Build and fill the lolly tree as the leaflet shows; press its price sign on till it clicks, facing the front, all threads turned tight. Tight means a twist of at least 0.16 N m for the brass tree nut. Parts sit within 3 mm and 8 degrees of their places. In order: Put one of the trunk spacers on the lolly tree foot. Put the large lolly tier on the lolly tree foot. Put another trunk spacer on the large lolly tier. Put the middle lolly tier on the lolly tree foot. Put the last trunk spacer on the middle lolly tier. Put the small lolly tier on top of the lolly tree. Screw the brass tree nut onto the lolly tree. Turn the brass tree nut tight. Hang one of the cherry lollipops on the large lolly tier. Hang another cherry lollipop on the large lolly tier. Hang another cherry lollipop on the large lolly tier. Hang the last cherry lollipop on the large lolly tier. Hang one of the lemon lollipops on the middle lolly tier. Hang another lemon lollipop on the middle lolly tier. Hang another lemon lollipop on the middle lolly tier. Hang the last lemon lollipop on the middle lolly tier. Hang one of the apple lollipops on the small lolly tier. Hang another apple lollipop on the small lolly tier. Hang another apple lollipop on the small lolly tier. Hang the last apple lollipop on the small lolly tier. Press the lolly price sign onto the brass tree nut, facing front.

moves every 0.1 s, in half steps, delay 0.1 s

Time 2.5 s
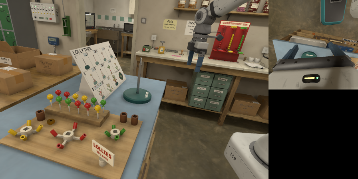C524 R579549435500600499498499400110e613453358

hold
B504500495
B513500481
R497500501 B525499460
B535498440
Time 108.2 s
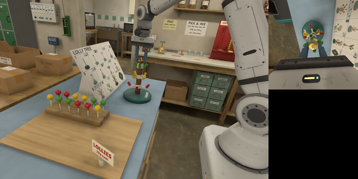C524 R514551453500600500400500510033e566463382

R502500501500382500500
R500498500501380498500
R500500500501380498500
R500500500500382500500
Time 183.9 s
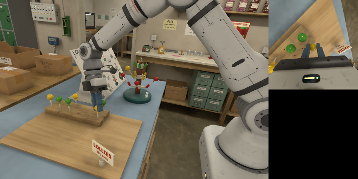C524 R471586382517594470560466428023e532478369

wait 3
R500490500
R500478500
R501458503
R505442504
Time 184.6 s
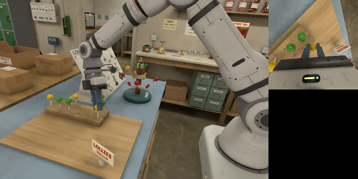C524 R471583382517594470560466428023e533477368

R514428508
R529422513502498501500
R548424525505496504500
R563430537512492507500
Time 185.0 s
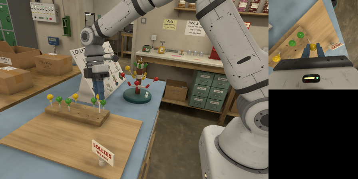C524 R475569384516594471561468428023e542469366

R573440549519490512500
R575450556525486514500
R578462564527484514500
R579468569527484513500
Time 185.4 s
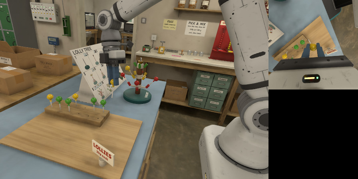C524 R489558393509598485569483430023e559459362

R580476571527484513500
R578480575530484511500
R578484577530484511500
R575486578530484511500
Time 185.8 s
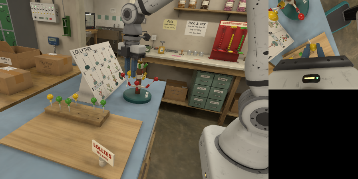C524 R505554408501600505577502436023e575454357

R576490576531484510500
R574494575529486509500
R568496569523488507500
R560496561516492504500
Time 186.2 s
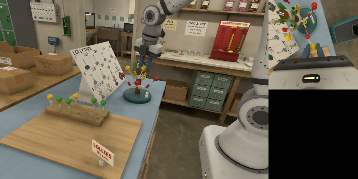C524 R520552422492597523582519446023e585451353

R550498549510496502500
R539502538
R524504526
R515504516
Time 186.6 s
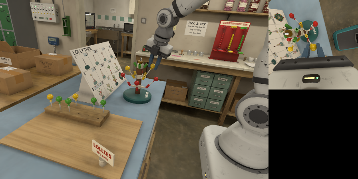C524 R530552432490595529583523450023e587451353

hold
hold
hold
hold
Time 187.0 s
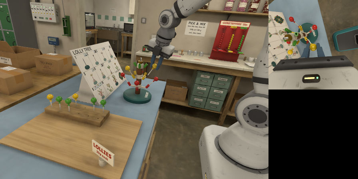C524 R531552433491595529583523450023e587451353

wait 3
R495502502
R488506504
R485510507502500501500
R484514509
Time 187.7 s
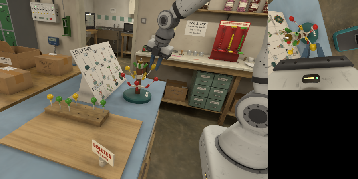C524 R529553434491595529583523450023e586451355

R488516510
R490518509
R491518512
R491520512
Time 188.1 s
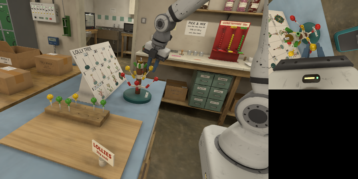C524 R527557436490595529583524450023e583452358

R494518510
R495514507
R499506504
hold
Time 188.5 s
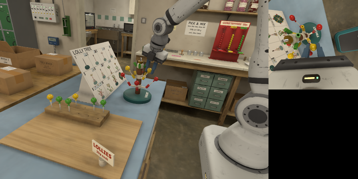C524 R526560437490595529583524450023e581453361

hold
R500500500500500500514
hold
hold
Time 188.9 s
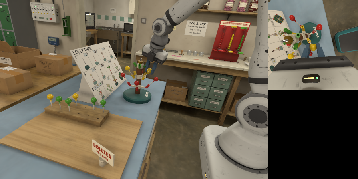C524 R526560437490595529583524450032e581453361

hold
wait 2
R501490498
R501478492
R496458483499504502500
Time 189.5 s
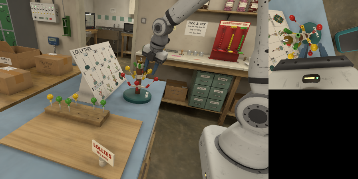C524 R526559437490595529583524450037e582453359

R485446473500508504500
R463442462502516507500
R441452454500524511500
R420470450499530513500
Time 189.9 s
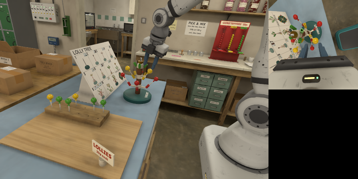C524 R521548431489595531578527444037e585451353

R407488452499532515500
R402502454498532516500
R401512458498532516500
R399518461498532516500
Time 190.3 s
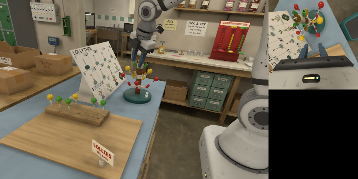C524 R503546422487593533561534428037e578452355

R398524463498532516500
R400526464497532518500
R402530465497530518500
R401532467497530518500
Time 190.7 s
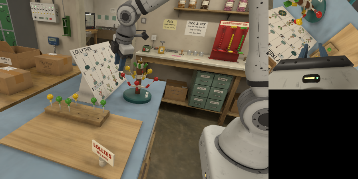C524 R483551415485592535540539417037e564456357

R401534469497532518500
R400536470497532518500
R403536469497530518500
R403538469497530518500
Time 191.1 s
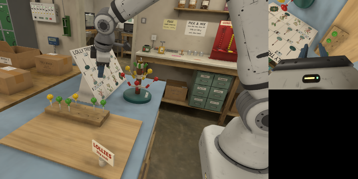C524 R463558409482591538516541410037e549463358

R403538469497530518500
R404540472497530518500
R404540472497530520500
R406540471497530520500
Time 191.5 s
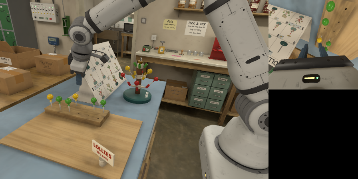C524 R443566403480589540492540409037e534473358

R410538472495528518500
R420532474496524516500
R431528480497522514500
R446524484498518512500
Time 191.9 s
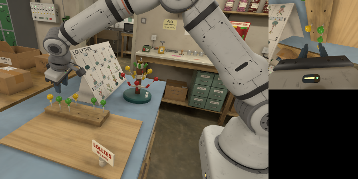C524 R428572398478588542472536411037e524482356

R457520488498512510500
R471514493500506506500
R482508495500504504500
hold
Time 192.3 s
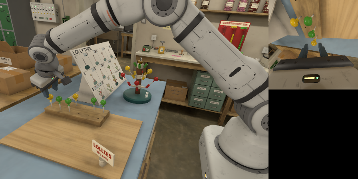C524 R418577395476587544461533414037e516491355

hold
hold
hold
hold
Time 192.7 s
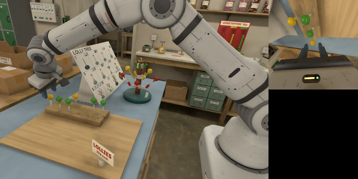C524 R418577395476587544460532414037e516491355

R497510507
R492520514
R490534522
R487538523
R490534520
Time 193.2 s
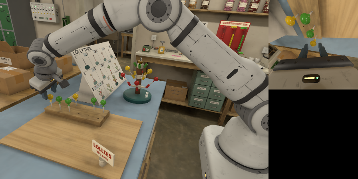C524 R416582398476587544460532414037e514495357

R492524514
hold
R499504502
hold
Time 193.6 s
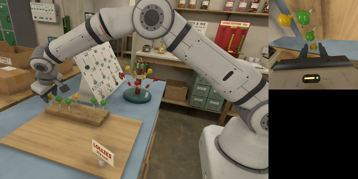C524 R415586401476587544460532414037e512498358

R500500500500500500463
hold
hold
hold
hold
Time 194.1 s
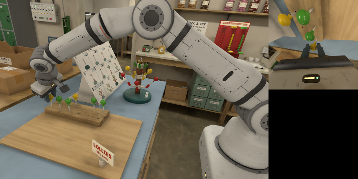C524 R415586401476587544460532414024e512498358

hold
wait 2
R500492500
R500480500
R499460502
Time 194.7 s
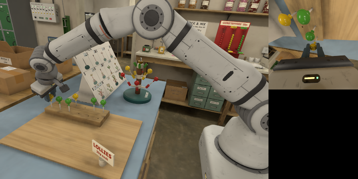C524 R415584401476587544460532414023e512497358

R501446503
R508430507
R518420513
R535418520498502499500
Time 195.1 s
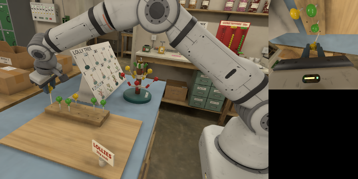C524 R416572402475587544461532414024e516492358

R551422528497504497500
R566432536493504495500
R575444544490506492500
R581458550487508489500
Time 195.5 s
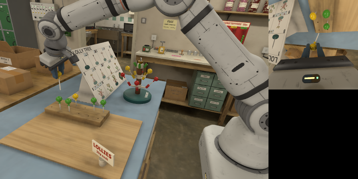C524 R428558409479589541459530414023e526481361

R584466555486510486500
R582474559486510486500
R583478562485512488500
R582484566485512488500
